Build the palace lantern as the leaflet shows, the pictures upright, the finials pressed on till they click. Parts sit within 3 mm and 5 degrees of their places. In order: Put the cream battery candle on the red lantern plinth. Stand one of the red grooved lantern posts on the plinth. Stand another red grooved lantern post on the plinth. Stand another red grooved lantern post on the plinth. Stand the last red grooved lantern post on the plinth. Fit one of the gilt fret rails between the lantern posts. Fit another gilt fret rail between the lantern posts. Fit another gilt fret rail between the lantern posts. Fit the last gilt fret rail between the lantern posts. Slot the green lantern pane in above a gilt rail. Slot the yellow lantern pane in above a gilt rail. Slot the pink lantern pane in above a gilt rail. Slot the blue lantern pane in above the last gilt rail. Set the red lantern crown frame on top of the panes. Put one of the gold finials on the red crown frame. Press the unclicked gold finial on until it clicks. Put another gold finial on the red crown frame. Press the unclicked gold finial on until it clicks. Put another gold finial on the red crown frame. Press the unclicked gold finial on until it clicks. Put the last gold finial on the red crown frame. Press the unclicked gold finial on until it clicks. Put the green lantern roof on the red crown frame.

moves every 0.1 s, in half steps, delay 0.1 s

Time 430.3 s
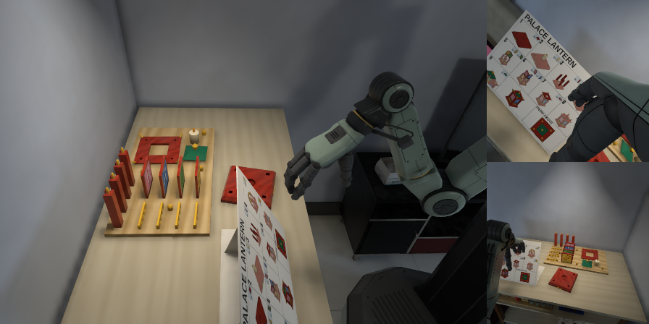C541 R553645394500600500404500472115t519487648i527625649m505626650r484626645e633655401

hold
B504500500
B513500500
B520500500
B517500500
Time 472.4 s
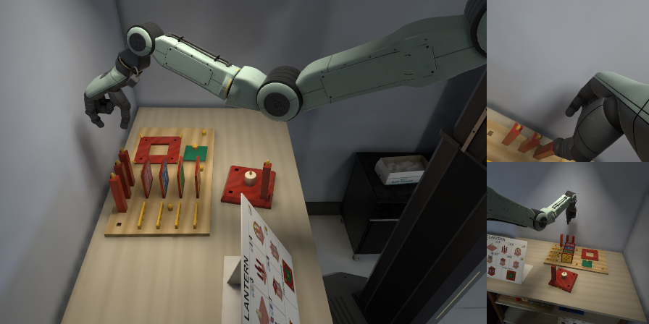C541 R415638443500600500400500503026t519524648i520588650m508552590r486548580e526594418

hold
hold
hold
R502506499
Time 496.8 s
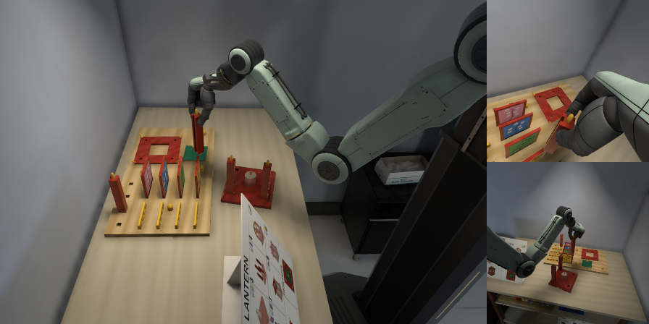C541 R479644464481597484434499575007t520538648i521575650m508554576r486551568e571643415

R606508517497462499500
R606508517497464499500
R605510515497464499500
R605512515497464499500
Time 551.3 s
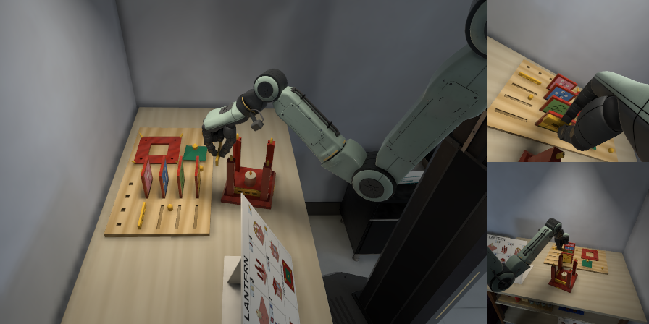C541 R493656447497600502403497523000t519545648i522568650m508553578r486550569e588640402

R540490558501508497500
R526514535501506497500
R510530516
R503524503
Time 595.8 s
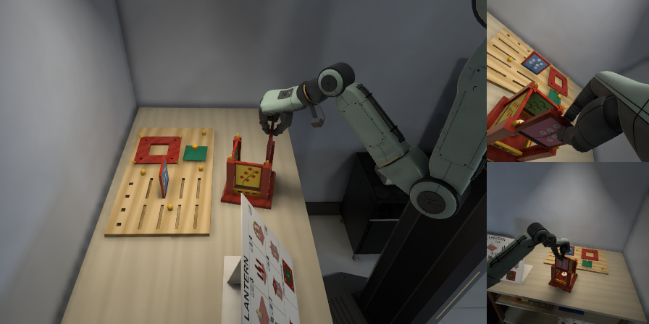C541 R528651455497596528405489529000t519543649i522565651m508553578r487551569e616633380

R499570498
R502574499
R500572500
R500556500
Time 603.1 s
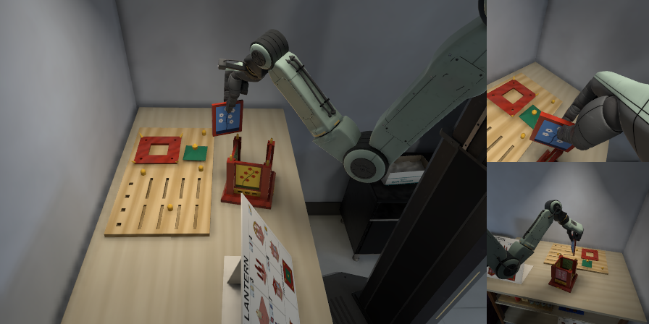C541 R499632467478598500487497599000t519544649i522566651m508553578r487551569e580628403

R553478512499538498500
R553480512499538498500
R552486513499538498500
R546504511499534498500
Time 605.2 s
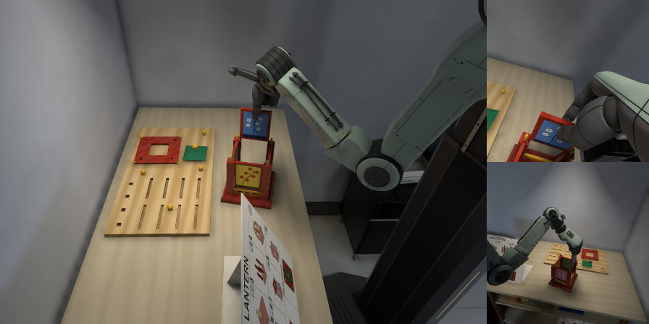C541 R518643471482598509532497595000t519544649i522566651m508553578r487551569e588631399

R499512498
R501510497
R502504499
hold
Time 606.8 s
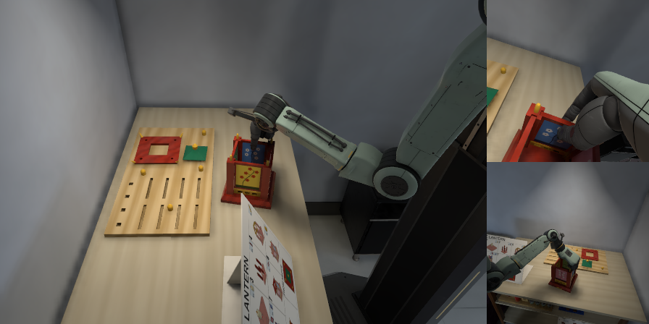C541 R518673471482598509532497595000t519544649i522566651m508553578r487551569e596632394

R499502498t501506498i501493498
Rt500502499i500498499
R500502500t500499500i500501500
hold
Rt500499500i500501500
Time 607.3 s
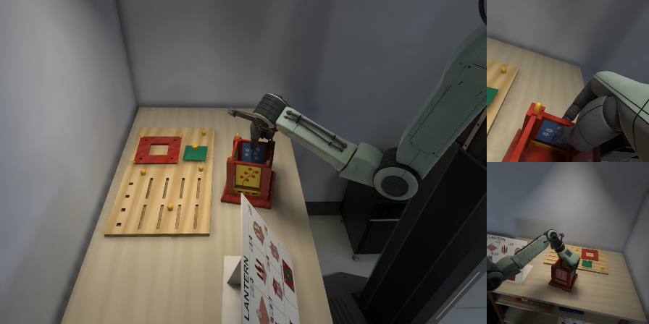C541 R518673471482598509532497595000t519542649i522568651m508553578r487551569e596633394

R500498500t500499500i500501500
R500480500t500497500i499503500
R500460500t500494500i499507500m500500502r500499503
R500446500t500493499i499508499m500501505r500499506
R500444500t500497499m500500505r500499507
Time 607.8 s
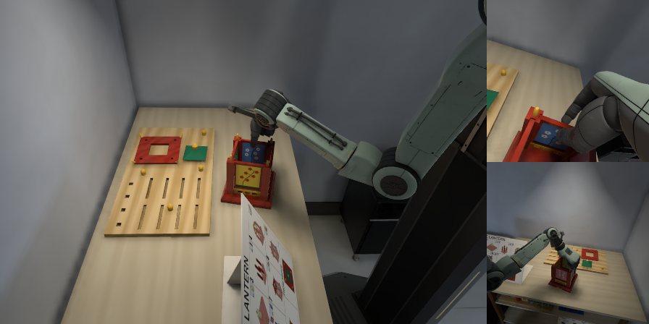C541 R518667471482598509531497595006t519538649i521572651m508553579r487550571e595632395

R500448500m500501505r500499506
R500458500i500501500m500500503r500499504
R500476500m499500503
R500492500m499500503r500500502
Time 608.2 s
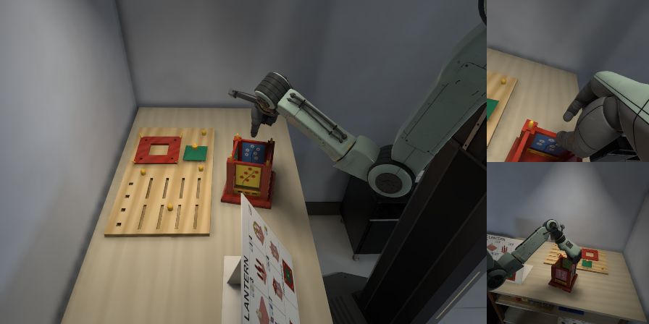C541 R518657471482598509532497595010t519536648i521576650m508554585r487548578e593632396

Rr500500501
Ri500499500m500500502
hold
Rm500499501 B500500495
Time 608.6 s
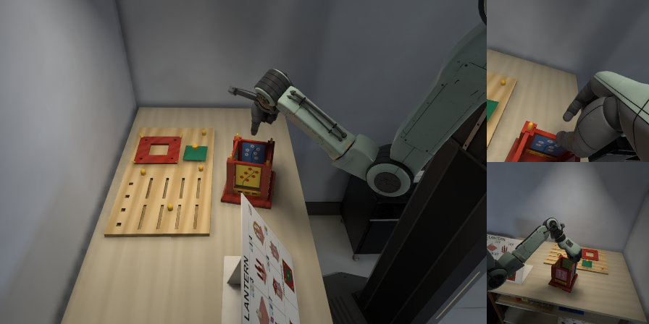C541 R518656471482598509532497595010t519536648i521576650m508554588r487548580e593632396

Rm500499501 B500500487
Rm500499501 B500500478
R501500502 B500500470
Rm500500501 B500500462
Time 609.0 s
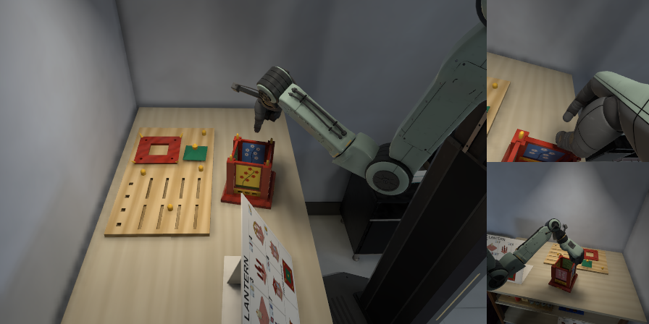C541 R523656478482598510537497593009t519536648i521576650m508553589r487548580e593632398

B500500455
B500500449
B500500444
R501500502 B500500441
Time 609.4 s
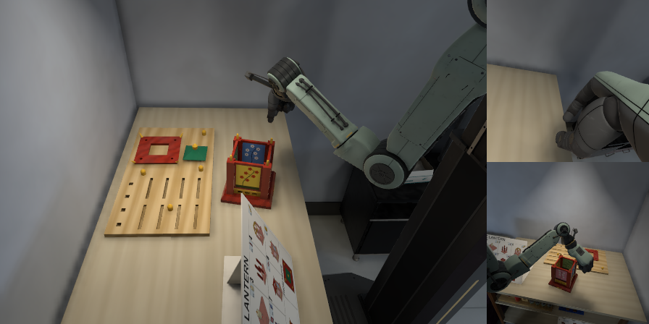C541 R537656493484598513551497586009t519536648i521576650m508553590r487548580e594632404

B500500438
B500500436
B500500436
B500500437
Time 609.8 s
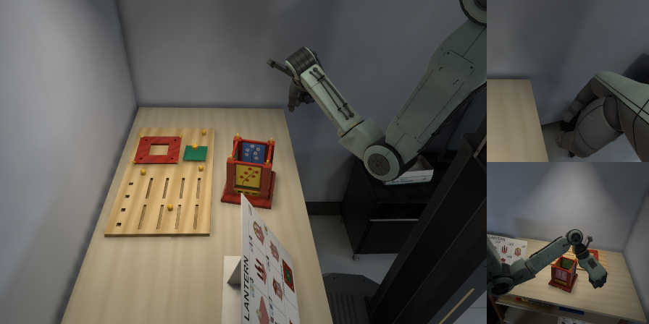C541 R559656509487598515567497574009t519536648i521576650m508553590r487548580e597632410

B500500440
B500500443
B500500448
B500500453
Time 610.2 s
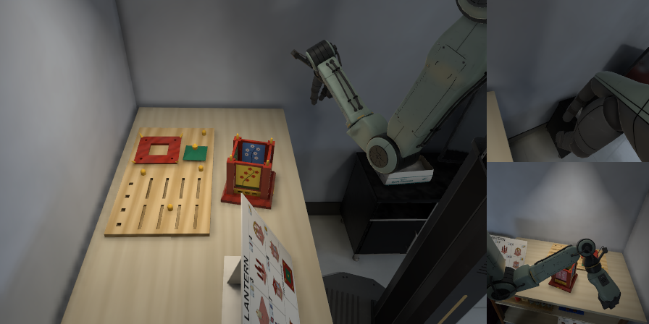C541 R581656520490598517579497561009t519536648i521576650m508553590r487548580e600632415

B500500460
B500500467
R498500499 B500500476
B500500484
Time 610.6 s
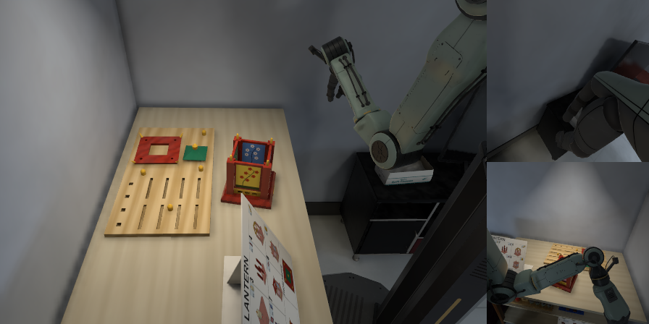C541 R594656524492598518585497552009t519536648i521576650m508553590r487548580e603632418

R497498498
hold
R500500500
hold
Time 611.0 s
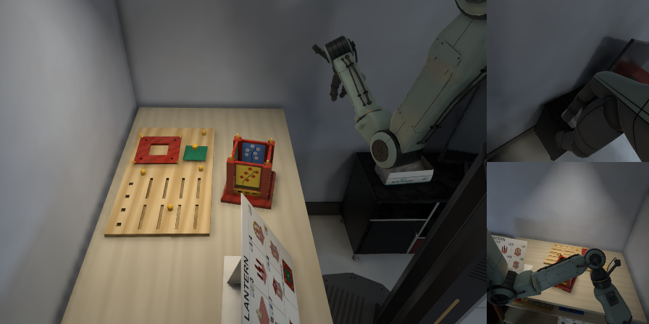C541 R596656524492598519586497551009t519536648i521576650m508553590r487548580e603632418

R500500500
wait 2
R477496496500492500500t500497501i499504500
R451492493498484499500t501493501i499507500
R425486490497476498500t501490500i499510500
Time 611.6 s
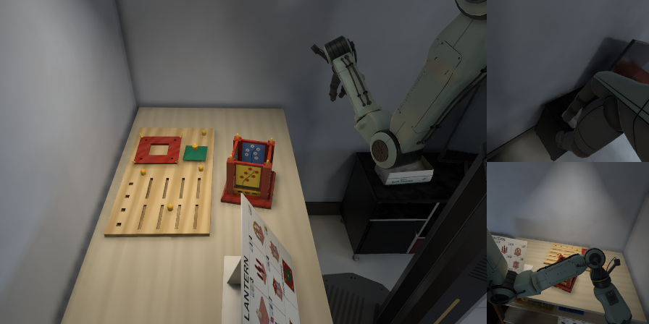C541 R592656523491598518584497555012t519534649i521578650m508553590r487548580e602632418

R408482488497470498500i499508500
R399482487498468499500
R398484486498468499500
R398482486496466500500
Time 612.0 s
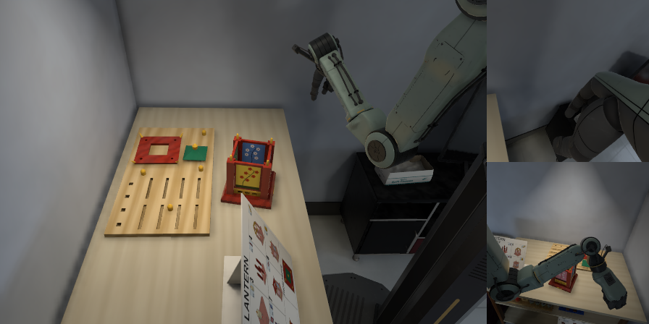C541 R571652521490598514569497572025t520526648i520587650m508553590r487548580e598631419

R398482486496466500500
R398482486497466498500
R398482486497466498500
R398482486498466499500
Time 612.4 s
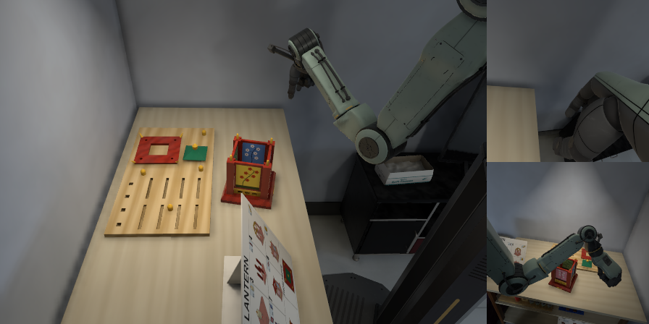C541 R548648517489599509548497588025t520526648i520587650m508553590r487548580e591629423

R398482486498466499500
R398482486497466498500
R398482486498466499500
R398482486498466499500
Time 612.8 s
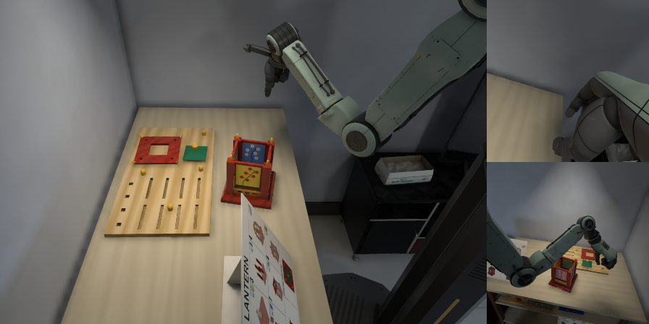C541 R525644514490599504524498597025t520526648i520587650m508553590r487548580e582626428

R398482486498466499500
R398480486499468497500
R398482486499468497500
R397482488501466498500
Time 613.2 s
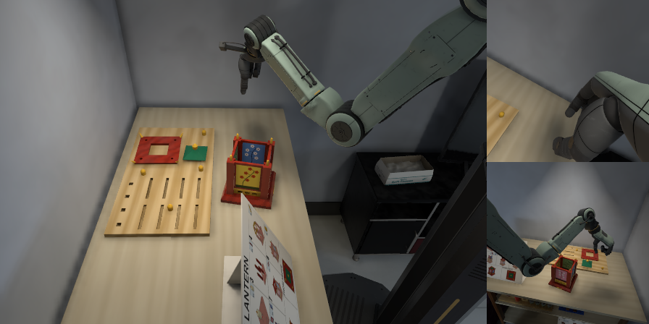C541 R502640511492600501498499600025t520526648i520587650m508553590r487548580e570621432

R398482486500466500500
R398480486500466500500
R398480486501466498500
R398482486501468498500
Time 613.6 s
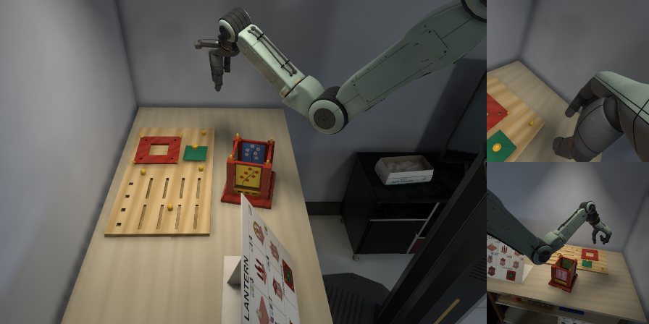C541 R479636507495600499472499596025t520526648i520587650m508553590r487548580e558613436

R398482486501468498500
R396480485501466498500
R397480488501466498500
R399484487502468501500
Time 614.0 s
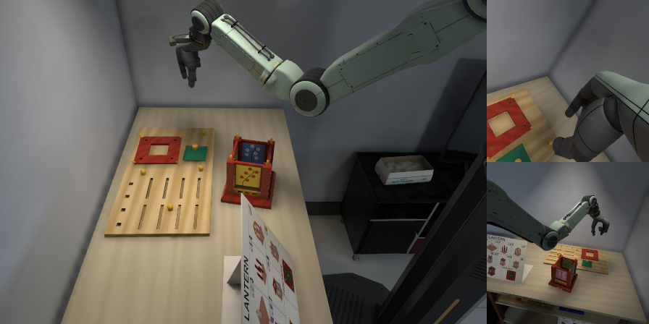C541 R456632504499600499448500586025t520526648i520587650m508553590r487548580e544600440

R404488488502470501500
R415498489502472501500
R427508491502476501500
R450520495502484501500
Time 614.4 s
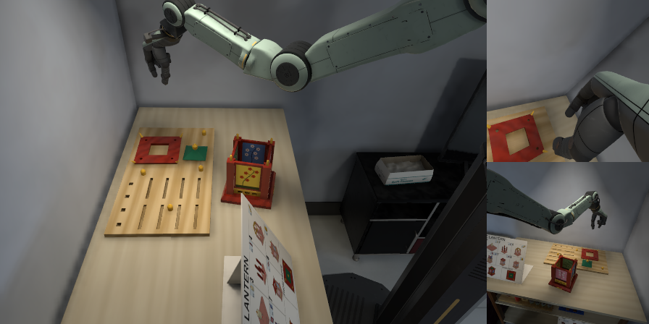C541 R435631501501600499430501572025t520526648i520587650m508553590r487548580e533585443

R476528498501492503500
R495526502
R501512503
hold
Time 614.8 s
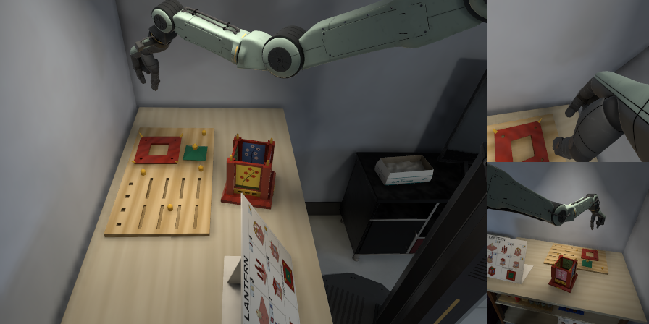C541 R430636501501600500426501568025t520526648i520587650m508553590r487548580e531583443

hold
hold
hold
R500502500
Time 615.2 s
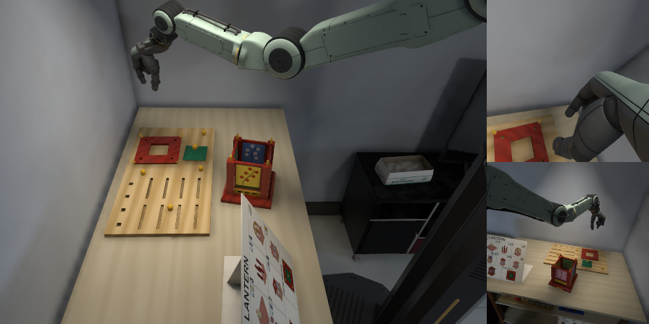C541 R430636501500600500426500568025t520526648i520587650m508553590r487548580e531583443

R500510500e501512498
R500520500e501524498
R500528500e501532498
R500536500e501536498
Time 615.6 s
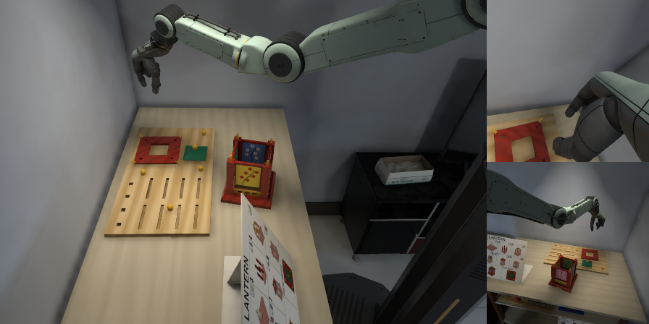C541 R430640501500600500426500568025t520526648i520587650m508553590r487548580e531587443

R500544500e501540498
R500552500e501542498
R500548500e501542498
R500542500e501542498
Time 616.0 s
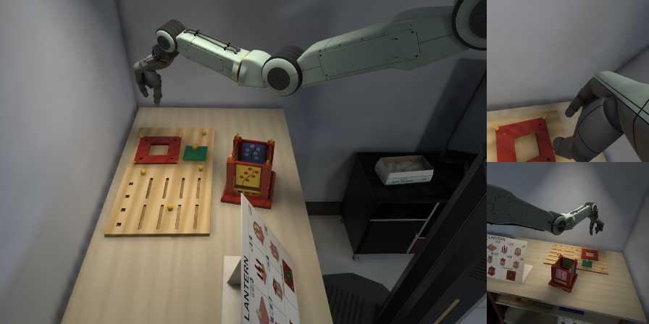C541 R430651501500600500426500568025t520526648i520587650m508553590r487548580e531597443

R500542500e501542498
R500542500e501542498
R500542500e501542498
R500538500e501542498
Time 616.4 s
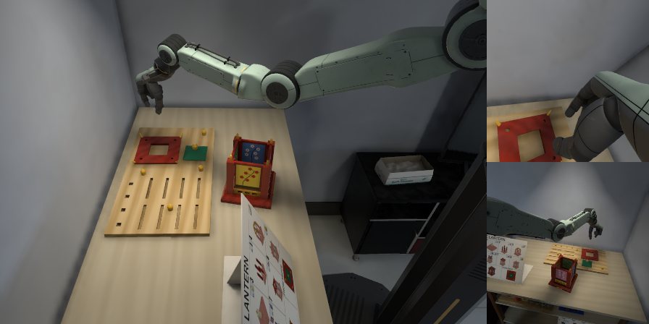C541 R430661501500600500426500568025t520526648i520587650m508553590r487548580e531606443

R500540500e501542498
R500542500e501542498
R500542500e501542498
R500542500e501542498
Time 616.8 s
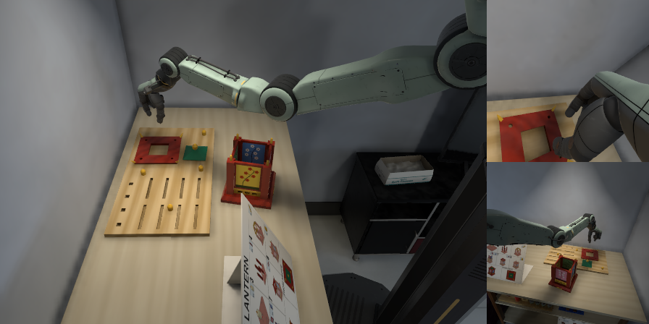C541 R430670501500600500426500568025t520526648i520587650m508553590r487548580e531615443

R500542500e501542498
R500542500e501542498
R500540500e501542498
R500540500e501542498
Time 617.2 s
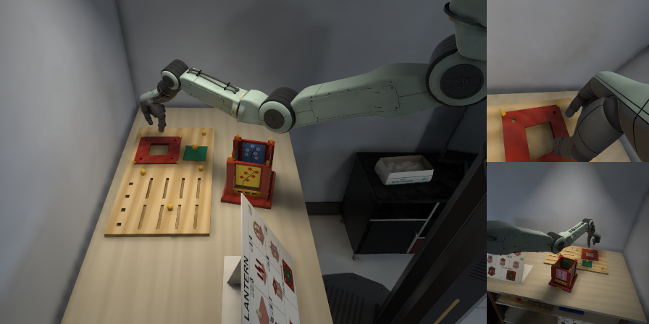C541 R430679501500600500426500568025t520526648i520587650m508553590r487548580e531625443

R500540500e501544498
R500542500e501544498
R500544500e501544498
R500542500e501544498
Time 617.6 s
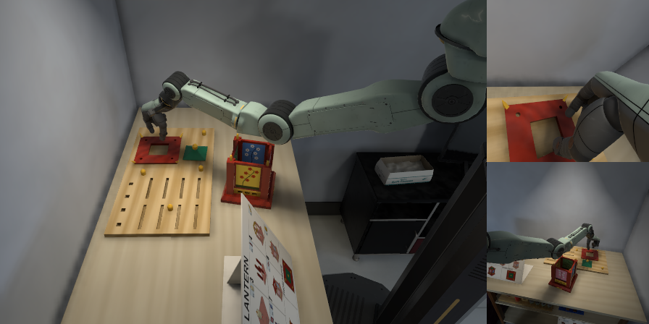C541 R430689501500600500426500568025t520526648i520587650m508553590r487548580e531635443

R500536500e501544498
R500528500e500540500
R500518500e500526500
R500508500
